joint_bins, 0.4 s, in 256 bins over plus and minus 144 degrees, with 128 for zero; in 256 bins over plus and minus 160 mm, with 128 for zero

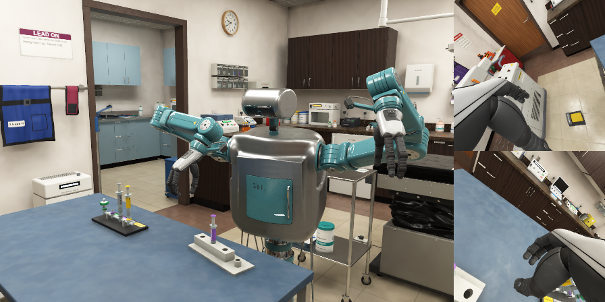R joints 134 32 -105 112 81 -95 107, 517 -159 189, 0 -1 -100, 85 -52 1, 37, tips 15 21 124, 24 73 125, 6 73 126. L joints 134 60 -83 83 77 -100 38, 546 429 336, 0 0 -100, -94 -35 0, 96, tips 15 12 123, 21 -106 124, 4 -106 125. Torso joints 224. Base. Camera 1430 448 508, -88 -44 -17, -45 90 0

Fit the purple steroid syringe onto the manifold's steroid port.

125 116 129 122 127 132 128 99 128 128 128 128 128 128 128 128 128 128 128 128 128 128 128 128 255 128 128 128 128 128 128 128 128 128 127 128 128 128
